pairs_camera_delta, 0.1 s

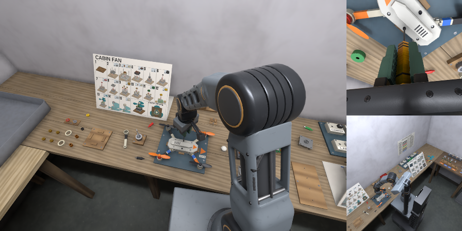R 51 68 739, -1 61 79, -76 51 -41, 17. Base. Head 8 52. Camera 748, 0 -62 -79

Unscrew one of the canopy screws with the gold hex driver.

position x=+0 y=+0 z=+0 rotation rx=+0.0 ry=-7.7 rz=-9.9 grip=-17 | base forward=+0 left=+0 turn_left=+0.0
